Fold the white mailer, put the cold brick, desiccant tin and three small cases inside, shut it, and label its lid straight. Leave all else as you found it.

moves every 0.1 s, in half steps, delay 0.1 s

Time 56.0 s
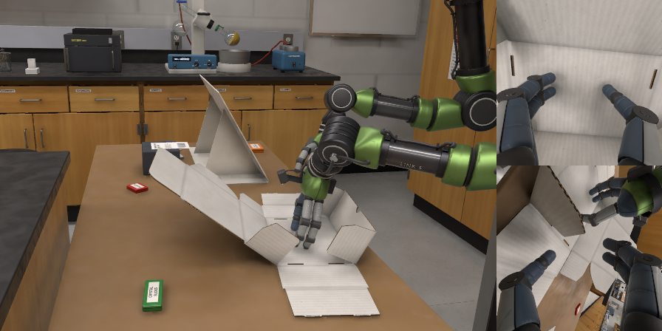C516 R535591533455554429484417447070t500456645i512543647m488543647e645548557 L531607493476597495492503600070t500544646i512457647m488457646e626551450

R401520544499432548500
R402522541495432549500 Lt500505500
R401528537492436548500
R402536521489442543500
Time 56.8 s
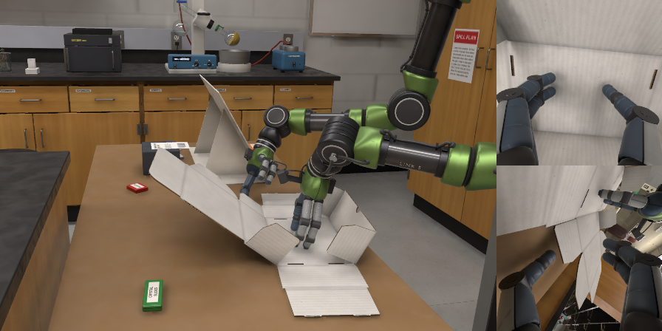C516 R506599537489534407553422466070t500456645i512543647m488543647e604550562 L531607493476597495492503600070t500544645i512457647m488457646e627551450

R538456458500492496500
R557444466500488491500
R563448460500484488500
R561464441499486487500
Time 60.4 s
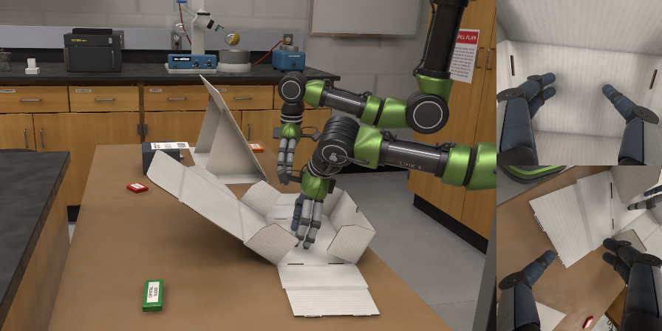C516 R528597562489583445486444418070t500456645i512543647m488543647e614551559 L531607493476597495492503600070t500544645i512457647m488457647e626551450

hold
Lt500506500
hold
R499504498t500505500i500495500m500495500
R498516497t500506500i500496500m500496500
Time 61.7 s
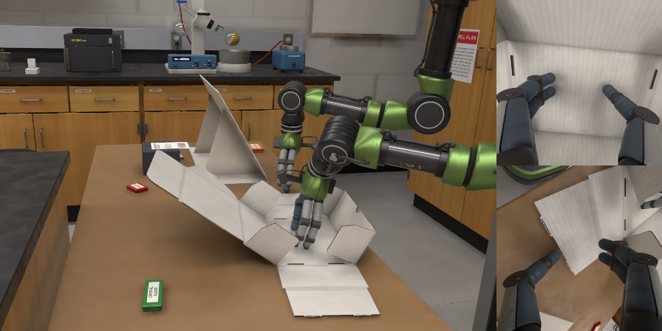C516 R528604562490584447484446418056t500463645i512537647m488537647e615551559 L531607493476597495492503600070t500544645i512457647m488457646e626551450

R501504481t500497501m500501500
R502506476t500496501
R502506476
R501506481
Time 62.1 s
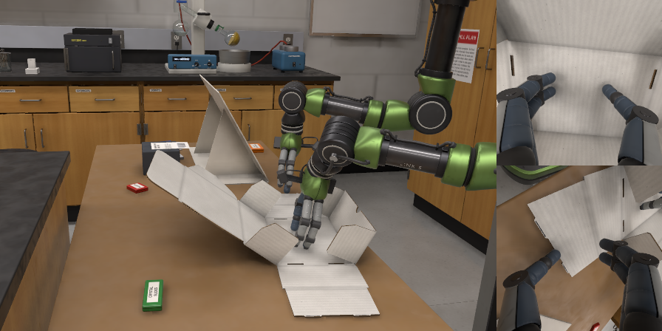C516 R528604560489584447484446417058t500463645i512538646m488538647e615551559 L531607493476597495492503600070t500544646i512457647m488457646e626551450

R502504487t500497501
R503496489 Lt500506500
R503486489
R502478492
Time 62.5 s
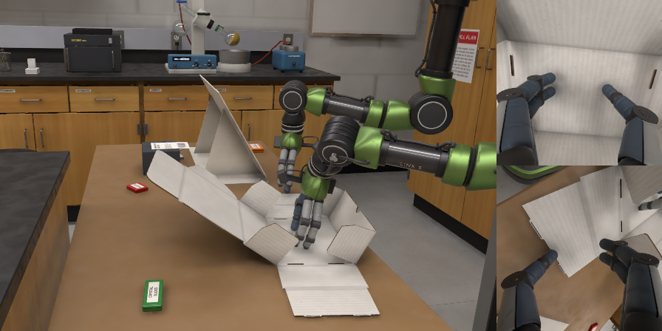C516 R528603559489585448485447417063t500457646i512538646m488538647e616551559 L531607493476597495492503600070t500544646i512457647m488457646e626551450

R502470492t500503500
R501466490t500505499
R501462486t500507499
R502458478t500508499
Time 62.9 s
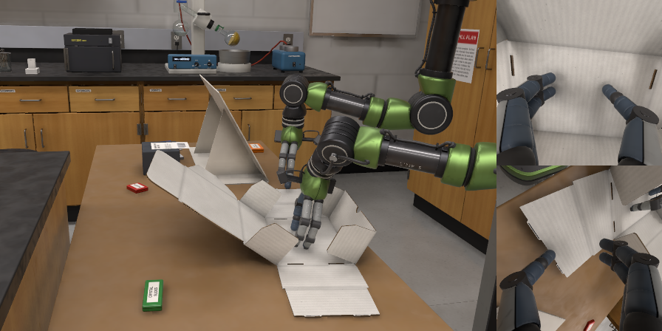C516 R528598558489584447485446417066t500455646i512538646m488538647e616551559 L531607493476597495492503600070t500544646i512457647m488457646e626551450

R502456471t500510499
R503458464t500511500
R503462460t500511500
R503468457t500512500 Lt500507500m500501502
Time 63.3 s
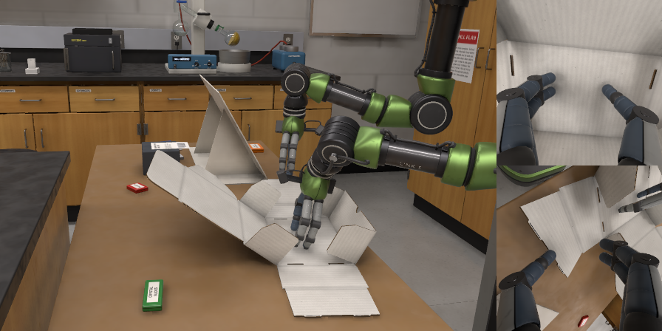C516 R529590554489585448485447417065t500456645i512538646m488538647e615551559 L531607493476597495492503600070t500544645i512457647m488457646e626551450

R503474457t500512500
Rt500512499
R500498484
R496508514t500505500
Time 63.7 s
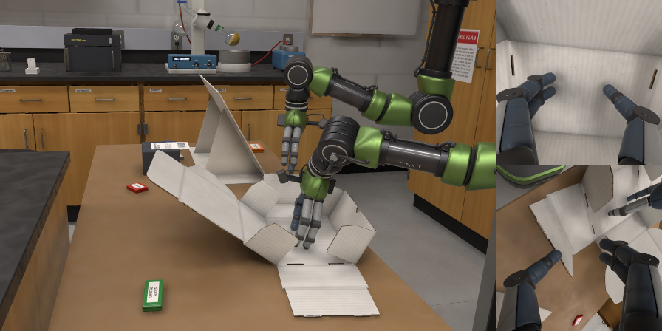C516 R529586549490585448484447417055t500466645i512538646m488538647e615551558 L531607493476597494492504600071t500545645i512457647m488457647e626551450

R496516541t500501501 Lm500501501
R494524563t500498501 Lt500504500
R495532574494500501500t500494501
R496542566481500504500t500493500
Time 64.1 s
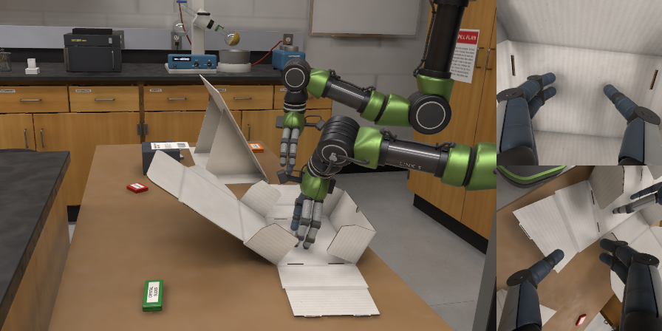C516 R529588556490584446484445418053t500468645i512538646m488538647e615551559 L531607493476597494492504600071t500546645i512457647m488457646e626551450

R498548554467500507500 Lt500503501
R499552539453502510500
R502550529447502511500 Lt500503501
R502542515451502511500 Lt500503501
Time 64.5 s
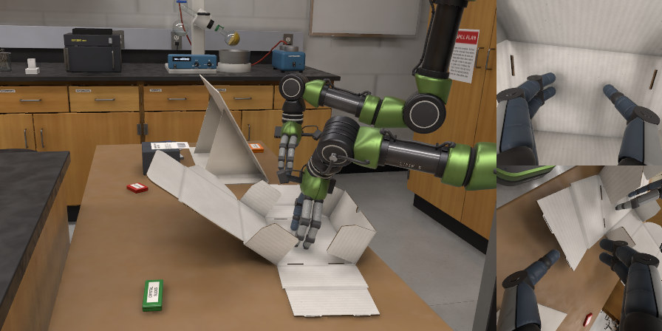C516 R528596564487571431487430430059t500461645i512538646m488538647e614551560 L531607493476597495492503600071t500545645i512457647m488457646e626551450

R503530505463502507500
R502516499478500505500
hold
Lt500503500
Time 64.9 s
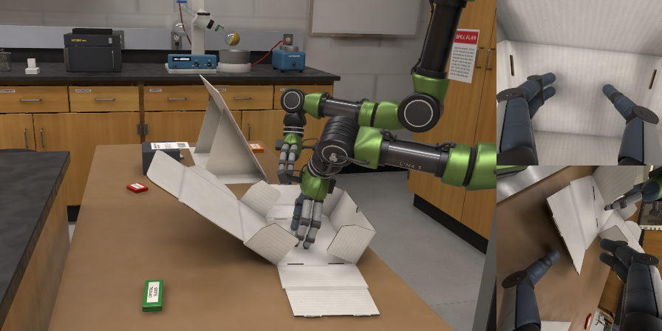C516 R529600565484555418490416446060t500461645i512538646m488538647e612551562 L531607493476597495492503600071t500545646i512457647m488456646e626551450

hold
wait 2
R501504481 Lt500502501
R502506462
R504506441
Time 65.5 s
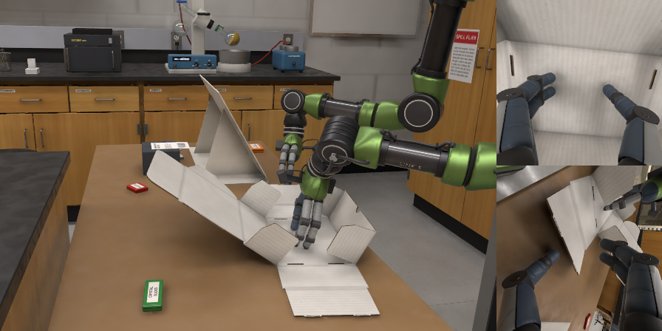C516 R529600564484554418490416446060t500461645i512538646m488538647e612551562 L531607493476597495492503600071t500545646i512457647m488456646e626551450

R504504429 L503522496t500502500
R505496426
R504486429
R504464445499494498500 Lm500502502
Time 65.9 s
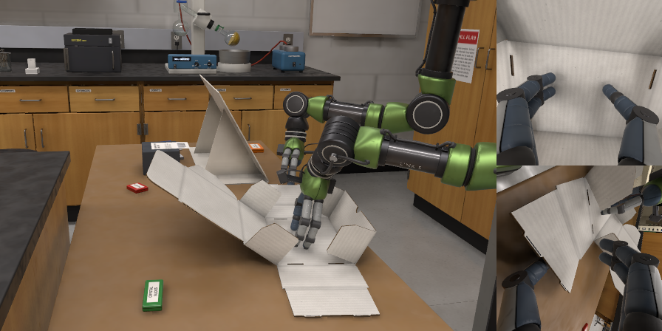C516 R529601554484555418490416446060t500461645i512538646m488538647e617551559 L531607493476597495492503600071t500545646i512457647m488456646e626551450

R503444460499488498500
R503430464499480498500
R504428461498476501500
R503430457491474500500
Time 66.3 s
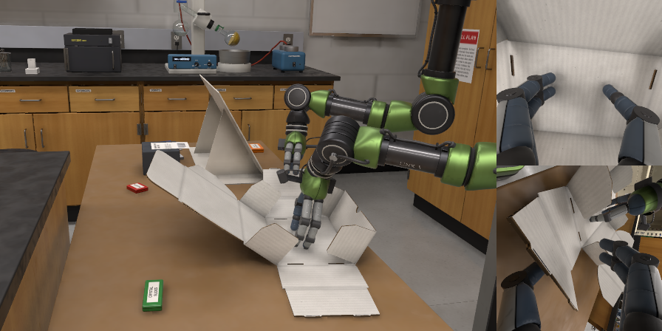C516 R530593546489555417492416446061t500460645i512538646m488538647e618551559 L531607493476597495492504600071t500545645i512457647m488456647e626551450

R504434454482474501500t500502501 Lm500503501
R504442454468480500500 Lt500501501
R505450451454486500500
R505458447446492498500
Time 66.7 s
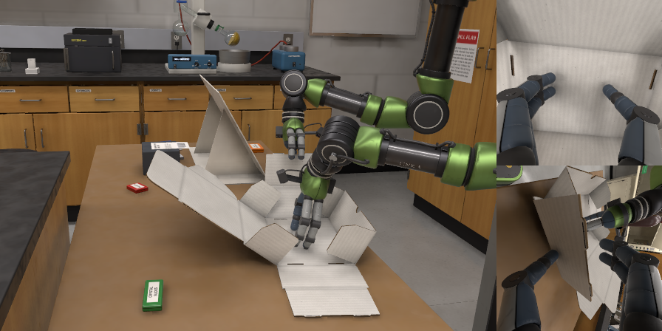C516 R531582539500548412500412452061t500460646i512538646m488538647e614551559 L531607493476597495492504600071t500545645i512457647m488456647e626551450

R505466442444496499500t500502500
R504476434451500498500
R506488428462500498500t500502499 Lt500501500
R504496429477500499500 Lm500504501
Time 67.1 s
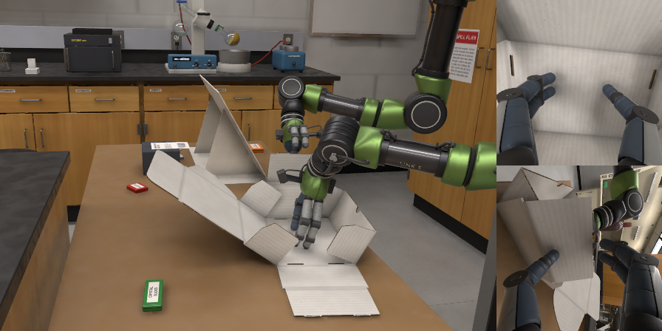C516 R532575529504521402501402479060t500461646i512538646m488538647e614551560 L531607493476597495492503600071t500544646i512457647m488456647e626551450

R504502438
R502504458
R501504481t500499500
R498500513
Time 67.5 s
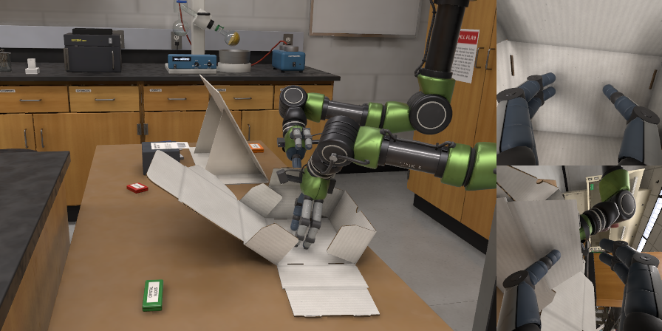C516 R533575519504511401501401489058t500463645i512538646m488538647e616551559 L531607493476597495492503600071t500545645i512457647m488457646e626551450

R497498540504502500500t500498500 Lt500500501
R495500565513502499500t500497500
R493506577526500502500
R492516576542500502500t500497501
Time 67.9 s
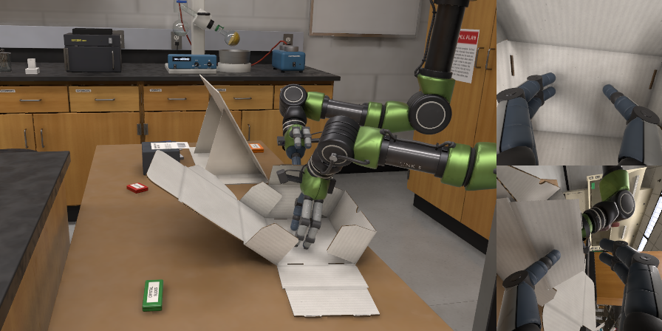C516 R533575524503513401501401487058t500463645i512538646m488538647e615551559 L531607493476597495492503600071t500545646i512457647m488456646e626551450

R493526570553500500500 Lm500504501
R494536563557506500500
R492536564553514500500 Lt500499500m500505501
R491516574538530499500
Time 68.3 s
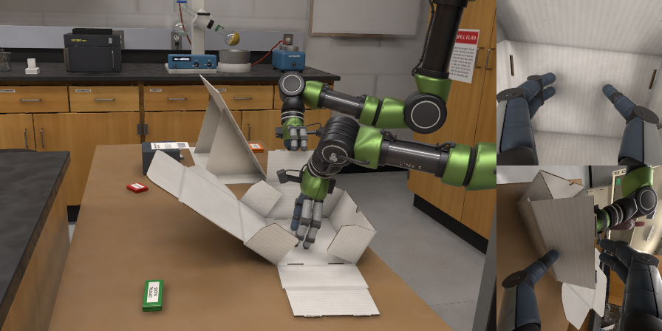C516 R532579536502538407501407462061t500460646i512538646m488538647e613551560 L531607493476597495492503600071t500544646i512457647m488456646e627551450

R489490584524542498500t500501500
R492474580512544498500
R493474566506538499500
R496482541503524498500
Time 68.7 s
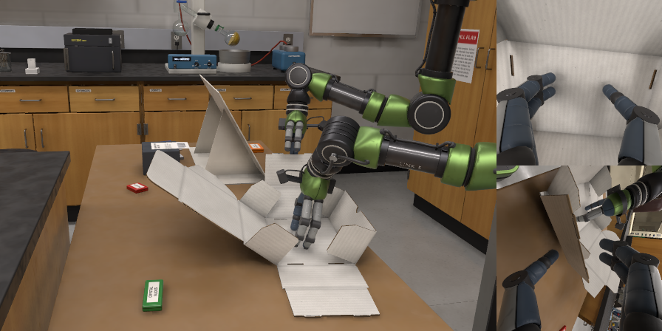C516 R530580549485553417491415448061t500460646i512538646m488538647e616551559 L530607493476597495492503600071t500544645i512457647m488456646e626551450

hold
Lm500506502
hold
hold
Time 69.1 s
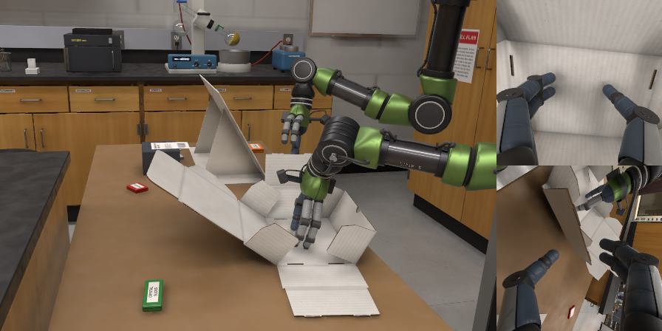C516 R529577554477555419485416448061t500460646i512538646m488538647e617551559 L530607493476597495492503600071t500544645i512457647m488456646e626551450

R492478493503516501500t500496499i500505500m500505500 L503500496
R481454486505532502500 L503478494502498499500
R472432470503554498500t500496500 L501454486509492495500
R469424458499570494500 L500434475519480489500m500502500
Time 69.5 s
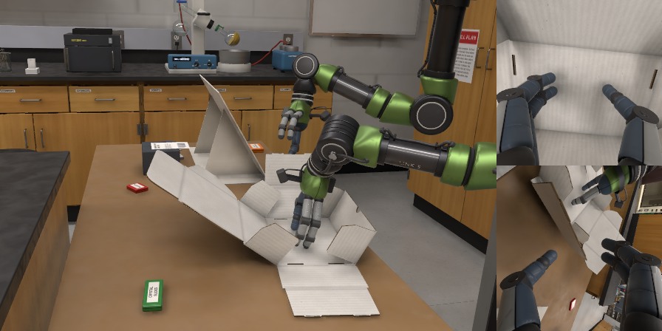C516 R527573553468556423479417448067t500457645i512541646m488541647e618552559 L531606493477597495491504600068t500544646i512457647m488460648e627551450

R470432446490578490500 L501434456529466482500m500497499
R470450439483580486500 L499444441539454476500m500496499
R475476431475580480500 L494452428544446473500t500501500m500496499
R479496429472578474500 L490458421544442473500
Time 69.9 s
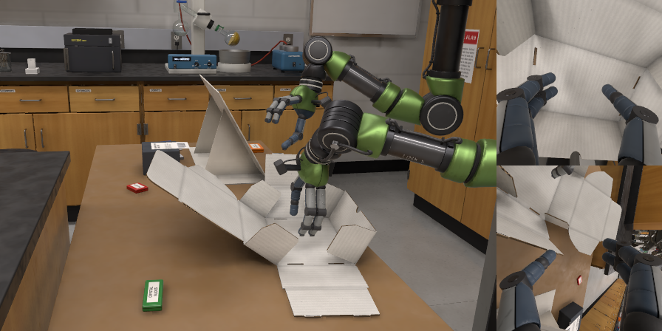C516 R521563545442556440455417466070t500456646i512542646m488542647e622551557 L531596486487599508472489595068t500544646i512457647m488459647e627551450

R488514424472576470500 L491462418544442473500
R496528422472574465500 L494468416545442470500
R506542416471574461500 L501474415547444469500
R511550414472574458500 L505482415549448466500
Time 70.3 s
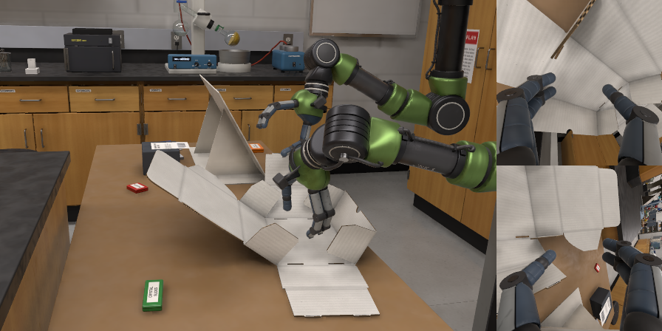C516 R518565533430559460434425504070t500456646i512542646m488542647e625551558 L529590473497595531440473575070t500544646i512457647m488457647e627551448

R519558411474572457500 L513492417550454463500
R522562412477572458500 L518502421551456460500
R525564417478572457500 L524512425552458457500
R527564421478574460500 L531520428551458456500
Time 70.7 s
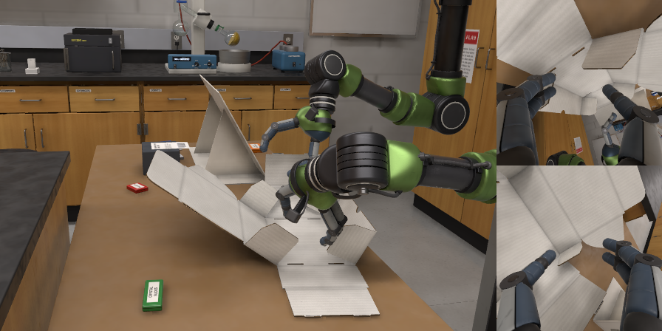C516 R520575518433571480429444542070t500456646i512542646m488542647e625551560 L531588460504582557417471547070t500544646i512457647m488457647e626551447

R527564430478574460500 L533526431548458455500
R527564437476574461500 L534530438544458455500
R525562442476574461500 L528528448536464462500
R525560447476574461500 L524524461527470471500
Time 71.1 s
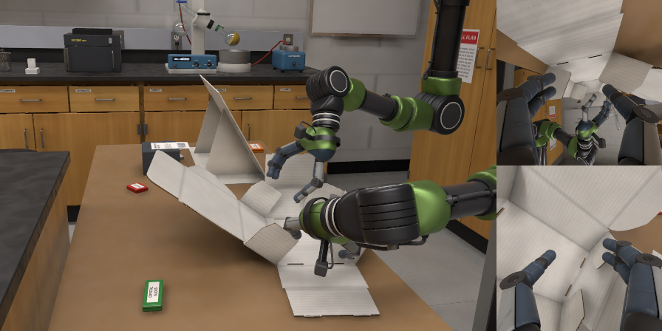C516 R524586507446584497444467576070t500456646i512542646m488542647e621551559 L536592449506561579403485518070t500544646i512457647m488457647e625551445

R525558450474574462500 L514516476515482482500
R524556452474572462500
R522554458474564466500
R518552467480552472500 L503500501
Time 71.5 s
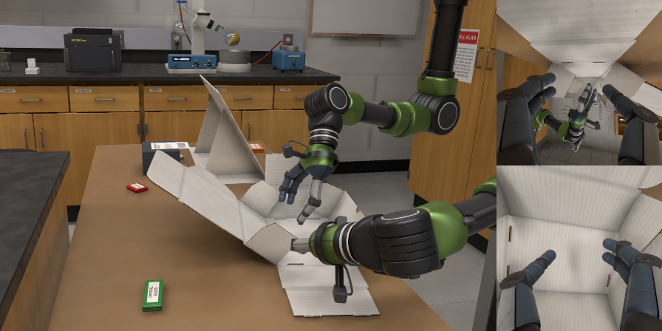C516 R529596499466594503475488596070t500456646i512542646m488542647e618551558 L538595446503553585400494507070t500544646i512457647m488457647e625551444

R512552480486534483500 L503498501500500500500
R506550490
R503542498
R503532501
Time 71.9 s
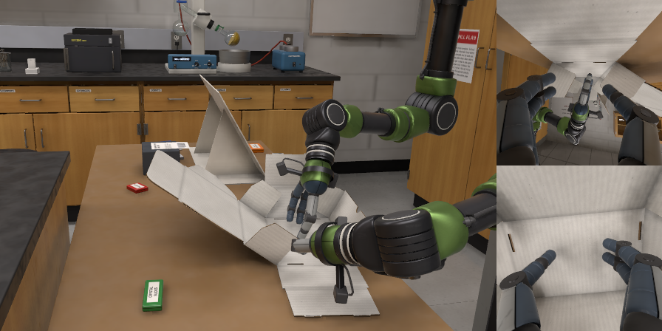C516 R530605495476597502493497600070t500456646i512542646m488542647e617551557 L538595445503553585400495507070t500544646i512457647m488457647e625551444

R503526501
R501524502
hold
R502522503t500499500
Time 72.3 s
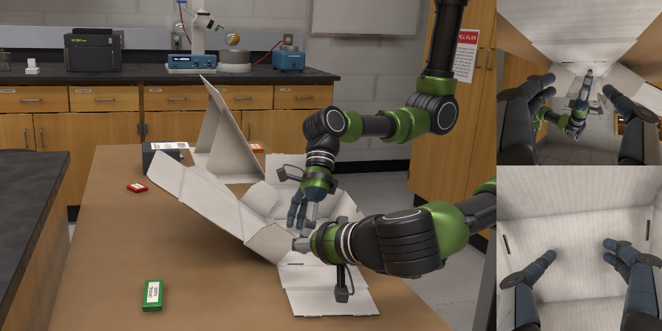C516 R530607495475597501494497600069t500457645i512542646m488544646e617551557 L539594446503553585400494507070t500544646i512457647m488457647e625551444

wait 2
L498500501
Rt500498501m500498502
L501498502
Rm500497502
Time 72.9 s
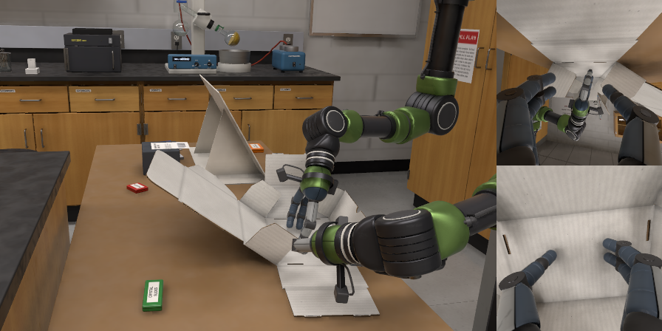C516 R530607495475597501494497600069t500457645i512542646m488544646e616551557 L539594446503553585400494507070t500544646i512457647m488457647e625551444

Rm500497502
Rt500497501
Rm500497502
hold
Rm500497502
Lt500503500i500496500m500497500
Rt500497500m500497502 Lt500518500i500481500m500481500
Lt500538494i500463495m500465495
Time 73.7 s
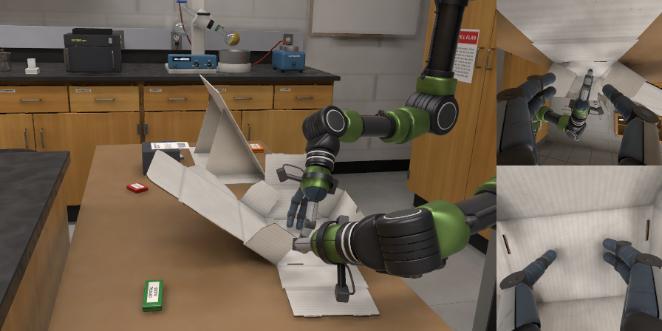C516 R530607495475597501494497600069t500457646i512542646m488544646e616551557 L539594446503553585400494507071t500545646i512457647m488457647e625551444

Rm500496502 Lt500548486i500449484m500450485
Rt500497500 Lt500540482m500457481
Lt500525485i500474485
Rt500497501 Lt500512491
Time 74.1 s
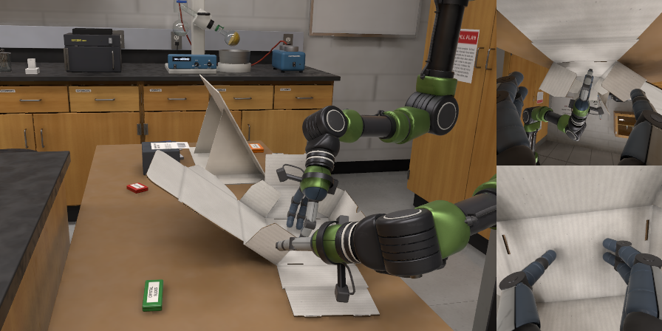C516 R530607495475597502494496600070t500456645i512542646m488543647e616551556 L539594446503553585400494507126t500591635i512409637m488410637e625551444

hold
hold
L491512512500504500500
Rt500496500 L481524524499510503500
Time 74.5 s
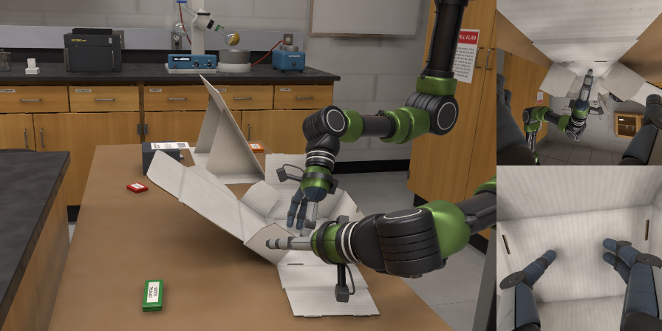C516 R530607495475597502494497600069t500456646i512542646m488543647e616551556 L539594446503553585400494507126t500602627i512399629m488400630e625551444

Rm500496501 L474536535500514504500
L470540540501516506500
L469544543500516504500
L465542540497516504500
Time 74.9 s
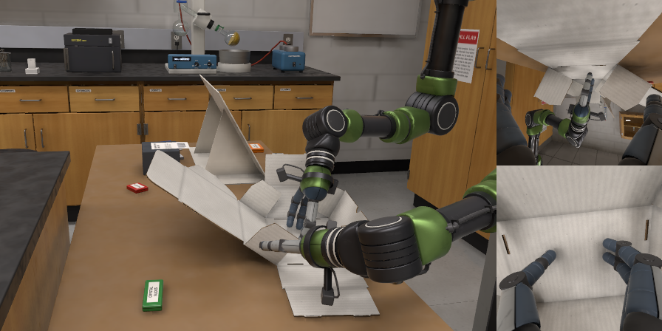C516 R530607495475597502494496600070t500456645i512542646m488543647e616551556 L536599450508553585401492514126t500602627i512399629m488400630e621551442

L459538530493512499500
L456530520485508494500
L460520518485506494500
L471512523490506494500
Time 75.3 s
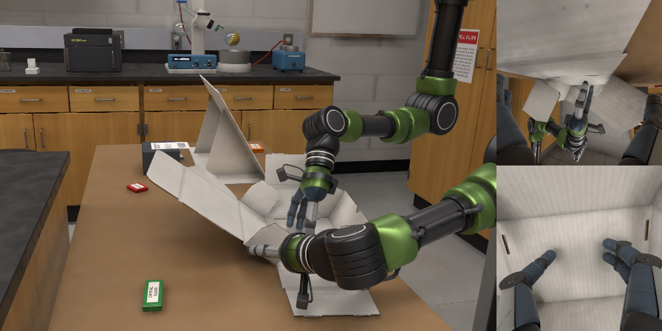C516 R530607495475597502494496600070t500456645i512542646m488543647e616551556 L530605456514555582403493522126t500602627i512399629m488400630e613549440

L491506528496506497500
L506500527503504501500
Rm500497501 L522498522508502502500
Rt500496501 L534494515511498503500
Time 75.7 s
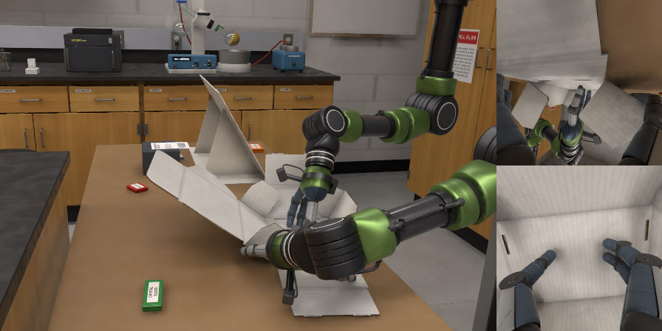C516 R530607495476597502494496600070t500456645i512542646m488543647e616551556 L527607460518558579403496525126t500603627i512399629m488400630e610549440

L542494513512496505500
Rt500496501 L545494511509492504500
L546496513506490506500
L545496514503486505500
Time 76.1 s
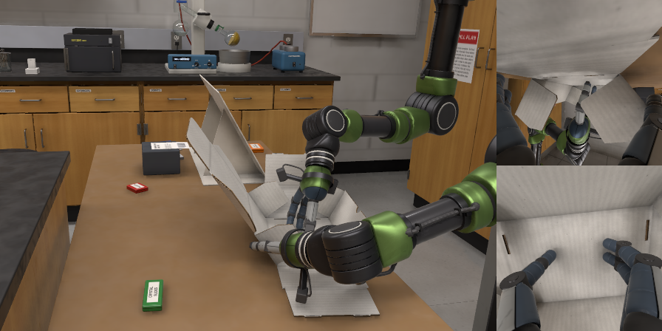C516 R530607495476597501494497600070t500456646i512542646m488543646e616551557 L533606462515554583403492523126t500603627i512399629m488400630e617550442

L533498523502476503500
L520498528501468502500
L508498530501466497500
L498496526500468496500
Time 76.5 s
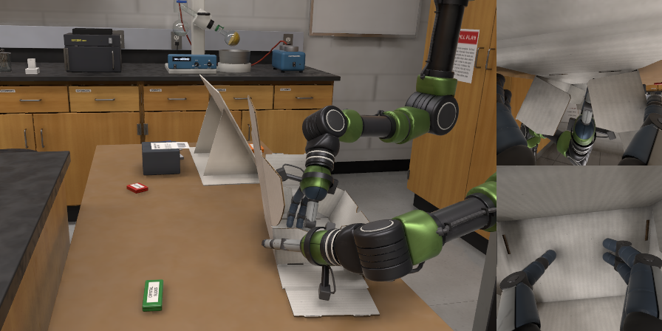C516 R530607495475597501494497600070t500456646i512542646m488543646e616551557 L538605465503553585401489510126t500603627i512399629m488400630e629551447

Rt500496500 L492492518501476493500
L487490514501482493500
L488490507501490493500
Lm500498498
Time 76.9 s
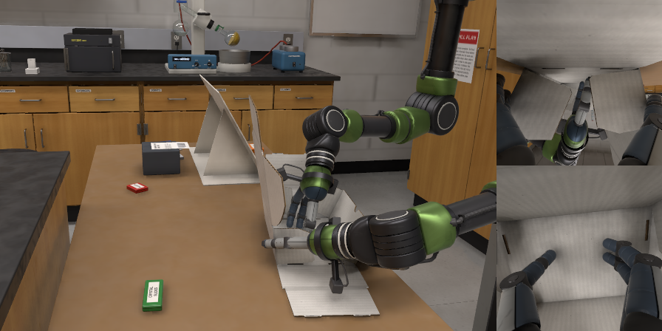C516 R530607495475597501494497600070t500456646i512542646m488543646e616551557 L538604468492553584400493495126t500603627i512399629m488400630e637551450

Lm500497498
Rm500496501
Lm500497498
hold
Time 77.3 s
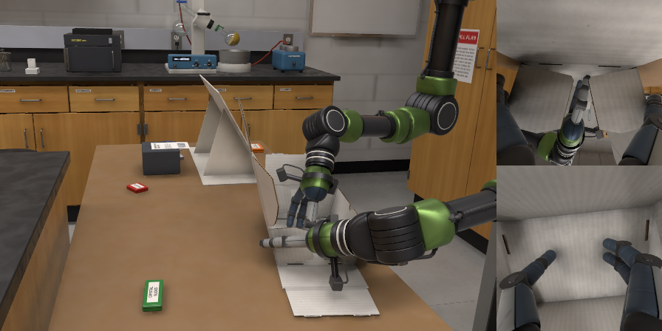C516 R530607495475597502494497600070t500456645i512542646m488543646e616551557 L537603469491553584400495493126t500603627i512399629m488397628e637551450

Lt500483512i500507506m500509508
Lt500482513i500510508m500512510
Lt500484511
L501504506500500500500t499492506i500510507m499509507
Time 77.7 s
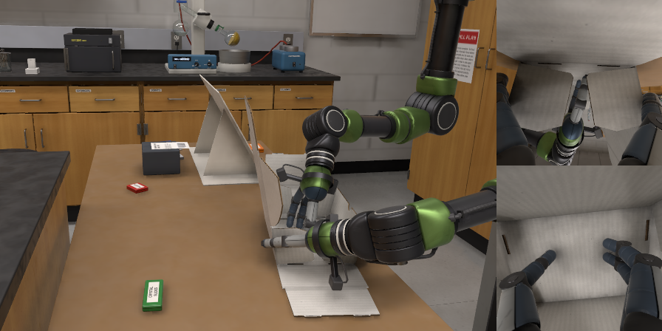C516 R530607495475597502494497600070t500456645i512542646m488543646e616551557 L536603468491553584400494493126t500595633i512403633m488399630e637551450

Lt499496503i500510507m498507505
Lt498497502i500509506m498506504
Rt500495500 Lt498496503i500511507m498504503
Rt500495501
